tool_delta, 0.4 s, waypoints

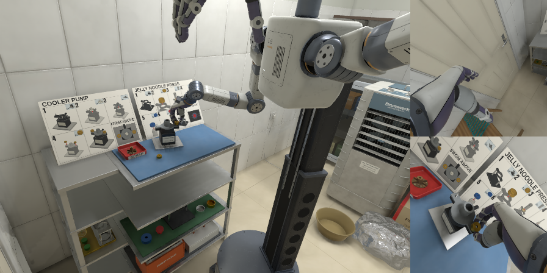R -114 539 1170, 0 100 1, -79 0 62, 14, tips 11 33 123, 24 66 125, 6 60 122, -10 41 62, -21 39 56. L 26 29 379, 0 100 0, 98 0 22, 96, tips 15 12 123, 21 -106 124, 4 -106 125, -13 -107 122, -28 -104 102. Camera 676, 3 47 88, 100 -6 0

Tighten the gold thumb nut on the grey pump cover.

R505501500501501596486t508516495i499490497m500496499r500501495l500501497 L499498501500500500500
